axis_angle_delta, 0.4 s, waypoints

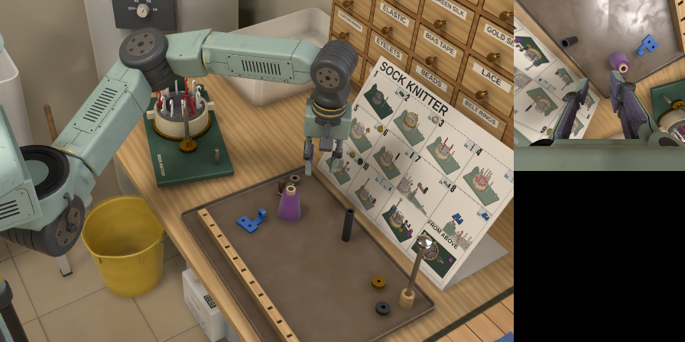R 762 -46 167, 4 8 -100, -82 57 1, 35. Base. Camera 195 -811 1016, 35 64 -68, 88 -47 2

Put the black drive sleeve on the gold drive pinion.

position: 2.4 -7.6 -3.5; rotation: -0.72 0.37 -0.58 6.0
base: 0.0 0.0 0.0
